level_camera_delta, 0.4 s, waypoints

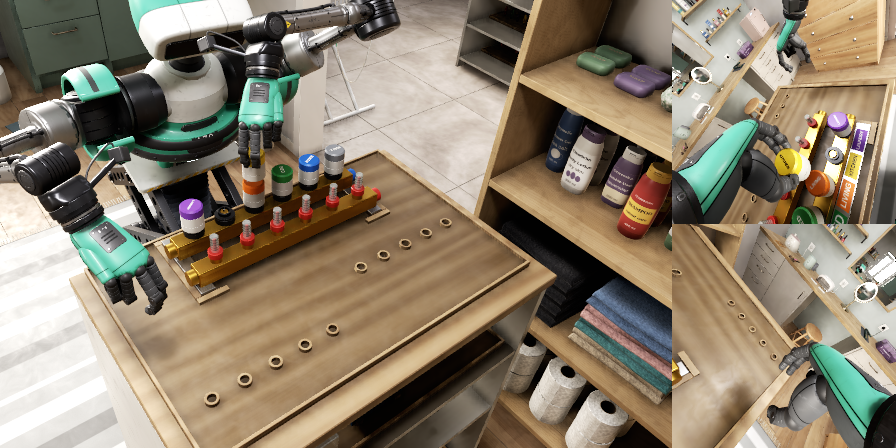R -258 686 601, 0 100 0, 85 0 -53, 55, tips 14 12 124, 24 81 125, 6 81 125, -10 40 66, -22 39 60. L -114 634 908, 0 100 0, 0 0 100, 35, tips 16 -22 124, 24 -71 125, 5 -71 125, -10 -43 56, -22 -42 50. Base. Camera 1707, 4 66 75, 100 -6 0

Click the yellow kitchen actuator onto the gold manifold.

R500500500500500500499t500500500i500500500m500501500r500500500l500500500 L444550486500503501485t504455480i497525491m500524490r500500501l500500500 B500500500
